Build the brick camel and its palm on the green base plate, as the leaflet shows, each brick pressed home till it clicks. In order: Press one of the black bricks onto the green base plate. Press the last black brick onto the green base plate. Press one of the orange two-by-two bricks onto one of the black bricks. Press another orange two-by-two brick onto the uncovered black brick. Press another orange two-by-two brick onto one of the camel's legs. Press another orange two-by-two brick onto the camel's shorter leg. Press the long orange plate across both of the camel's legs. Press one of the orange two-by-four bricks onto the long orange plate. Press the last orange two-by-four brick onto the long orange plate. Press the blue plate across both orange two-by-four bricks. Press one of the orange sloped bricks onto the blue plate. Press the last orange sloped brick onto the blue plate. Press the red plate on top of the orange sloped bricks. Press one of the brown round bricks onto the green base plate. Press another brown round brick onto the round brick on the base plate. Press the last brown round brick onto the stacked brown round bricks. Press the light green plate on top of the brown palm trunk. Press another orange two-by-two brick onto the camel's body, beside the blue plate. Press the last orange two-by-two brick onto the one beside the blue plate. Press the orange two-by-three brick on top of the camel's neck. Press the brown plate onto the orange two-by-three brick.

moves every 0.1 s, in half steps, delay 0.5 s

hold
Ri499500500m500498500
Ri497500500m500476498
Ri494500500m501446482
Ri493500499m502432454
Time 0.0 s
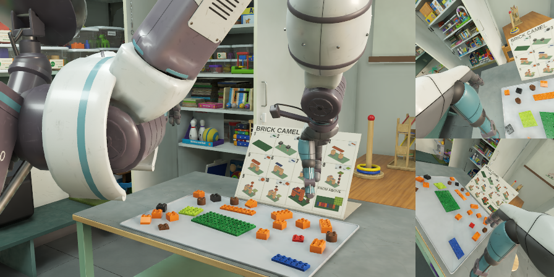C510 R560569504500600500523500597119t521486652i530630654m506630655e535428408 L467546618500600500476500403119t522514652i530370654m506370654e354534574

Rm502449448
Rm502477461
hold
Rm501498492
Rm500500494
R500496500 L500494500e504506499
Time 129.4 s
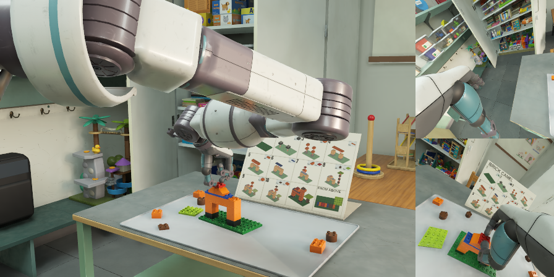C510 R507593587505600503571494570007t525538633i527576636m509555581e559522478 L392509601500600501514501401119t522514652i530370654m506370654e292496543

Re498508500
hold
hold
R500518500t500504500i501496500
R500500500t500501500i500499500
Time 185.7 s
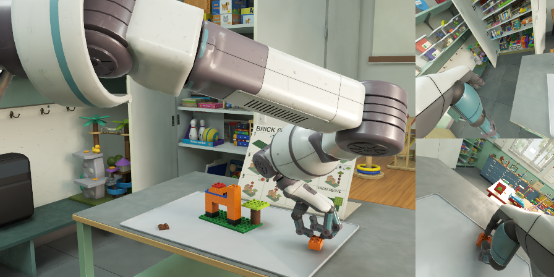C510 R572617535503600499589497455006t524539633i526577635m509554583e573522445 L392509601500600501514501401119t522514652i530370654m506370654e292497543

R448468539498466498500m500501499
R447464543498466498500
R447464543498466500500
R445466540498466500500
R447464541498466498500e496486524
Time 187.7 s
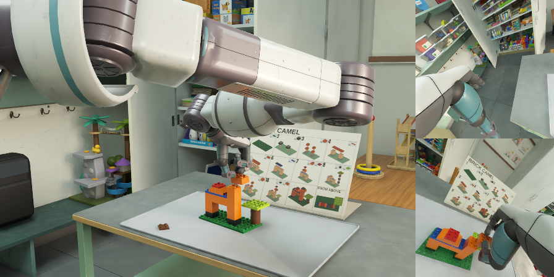C510 R519583575514599501574489566006t524539633i526577635m509556579e567514470 L392509601500600500514500401119t522514652i530370654m506370654e292497543

hold
R502506500500502500500
R504510501500504500500
hold
R502504500
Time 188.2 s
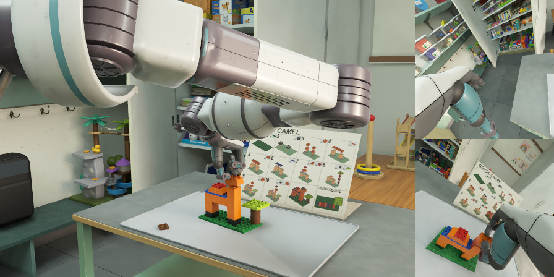C510 R517585577514599502570488570006t524539633i526577635m509556579e566515470 L392509601500600501514501401119t522514652i530370654m506370654e292496543

R502502500
R504502499500500502500
R506502499499500506500
R508504499498500510500
R508504501500500512500
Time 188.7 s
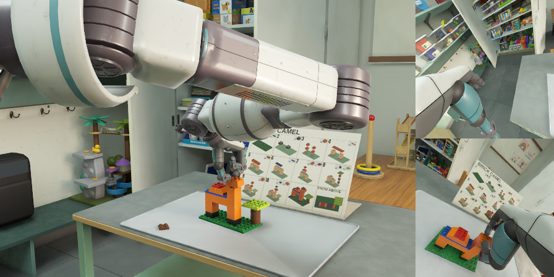C510 R518586577514599502571488569006t524539633i526577635m509556579e566515470 L392509601500600501514501401119t522514652i530370654m506370654e292497543

R508504499500500512500
R506508499500500510500
R504512501499500508500
R502520500
R500526500e498504502
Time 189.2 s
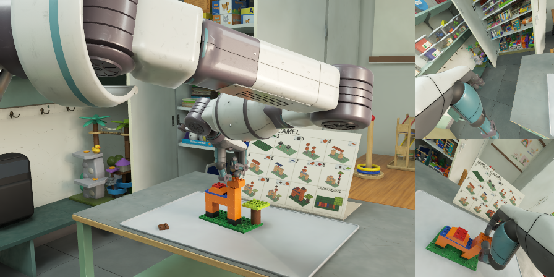C510 R519587577509600502572492569006t524539633i526577635m509556579e567515469 L392509601500600501514501401119t522514652i530370654m506370654e292497543

R500532500e497506504
R500536500e495508503
R500536500
R502536500498500500500
hold
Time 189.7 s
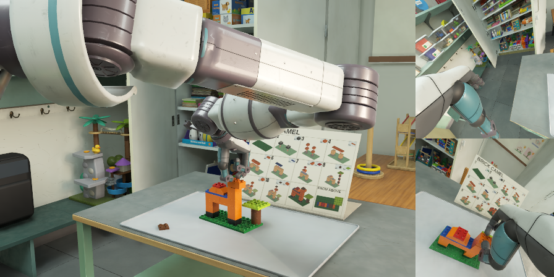C510 R519588577503600502572497569007t524539633i526577634m509556579e568515466 L392509601500600501514501401119t522514652i530370654m506370654e292496543

hold
R500516500t501506499i501494499
R500500500t500502500i500498500
R500494502t500499500i500500499
R498490502i500501500
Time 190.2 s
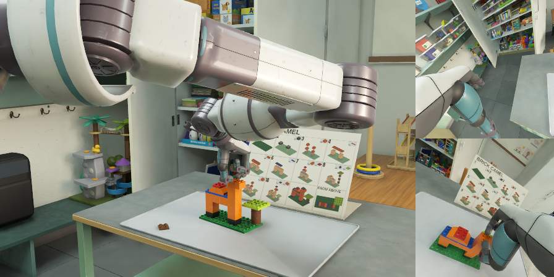C510 R519588577503600503573496569007t524539631i527577633m509556579e568515466 L392509600500600501514501401119t522514652i530370654m506370654e292496543

R492482499502502500500t500498500
R482478497504504501500i500502500m500500501
R460488498502510500500i499502501m500499506
R438504499500516500500t500498501i499503501m500500507e472516548
R419524498498522500500m500500507e458530564
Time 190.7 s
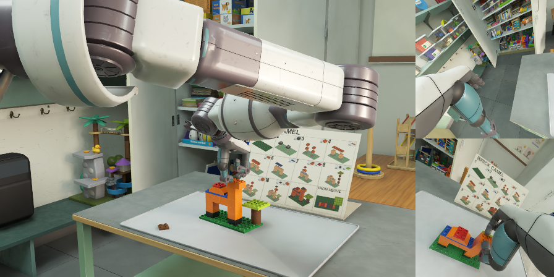C510 R519588577503600501572497569008t524538632i527577633m509556579e568515466 L392509602500600500514500401119t522514652i530370654m506370654e292497543

R411540499498524500500i500501501m500500507e447544567
R408552496500524500500i500501501m499499506e439554566
R412558495500522498500m499499505e436556561
R416562493498522498500e433558557
R418564496498522500500e429558552
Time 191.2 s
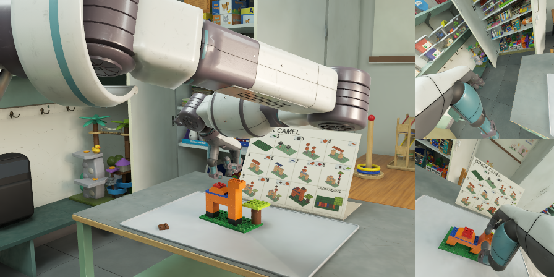C510 R510585577502600503578496562011t524536632i526580634m509555585e565516471 L392509601500600501514501401119t522514652i530370654m506370654e292496543

R418566496500520500500e428558546
R418566496500520500500e425560541
R418564496500520500500e421558539
R420564496500520500500e420556534
R434558496500518500500
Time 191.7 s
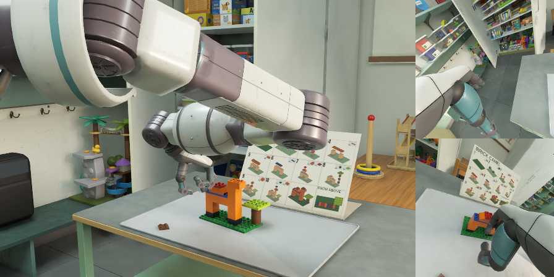C510 R488598575503600502589496545012t524535633i526581635m508554592e550529486 L392509601500600501514501401119t522514652i530370654m506370654e292496543

R452552497500512500500
R476538498500506500500
R490528498
R500514500
R500506498500500500500
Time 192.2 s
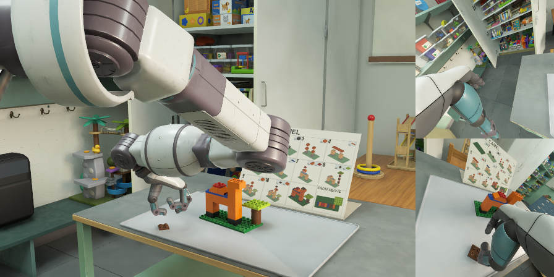C510 R466616574503600502596497527012t524535633i526581635m508554592e528546498 L392509601500600501514501401119t522514652i530370654m506370654e292496543

hold
hold
R500504500
R500506500
hold
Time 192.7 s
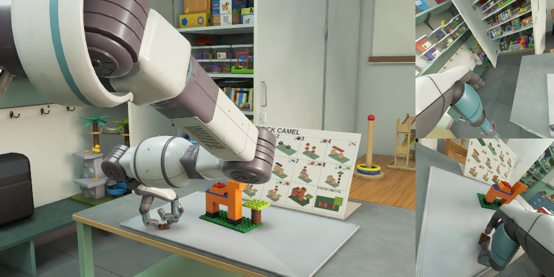C510 R463622574503600501597496524012t524535633i526581635m508554592e523550498 L392509601500600501514501401119t522514652i530370654m506370654e292496543

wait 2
Rt500503500i500496500
Rt500505500i500495500
Ri500495500
Rt500501500i500499499
Rt501503498i501497498m501500497
Ri501496498m501500496
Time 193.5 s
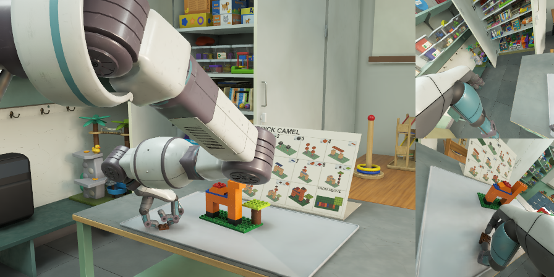C510 R463623574503600501597496524012t524535633i526581635m508554592e523550498 L392509601500600501514501401119t522514652i530370654m506370654e292496543

R502498500t501504498i501495498
R502490500t501505498m500500496
R508480501500498500500t501506498i501495498m500500496
R518468501500494500500i501494498m500500496e524476500
R540456502498488498500i501495498m500500496e543462494
